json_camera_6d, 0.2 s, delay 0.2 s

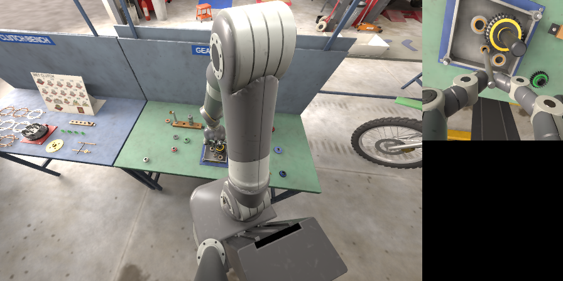R 30 23 839, 10 52 85, 99 -16 -2, 3, tips 0 -17 175, 30 95 176, 0 10 178, -30 95 176. Base. Head -19 58. Camera 892, 0 -54 -84
{"arm": {"position": [0.030, 0.023, 0.839], "rotation": [-0.129, -0.839, 0.529, 0.987, -0.162, -0.016], "gripper": 0.003, "thumb": [0.000, -0.017, 0.175], "index": [0.030, 0.095, 0.176], "middle": [0.000, 0.010, 0.178], "ring": [-0.030, 0.095, 0.176]}, "base": [0.000, 0.000, 0.000], "head": [-0.332, 1.005]}

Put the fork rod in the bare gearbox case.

{"arm": {"position": [0.028, 0.026, 0.842], "rotation": [-0.128, -0.842, 0.524, 0.986, -0.166, -0.027], "gripper": 0.000, "thumb": [0.000, -0.001, 0.167], "index": [0.030, 0.094, 0.176], "middle": [0.000, -0.018, 0.163], "ring": [-0.030, 0.095, 0.176]}, "base": [0.000, 0.000, 0.000], "head": [-0.330, 1.005]}
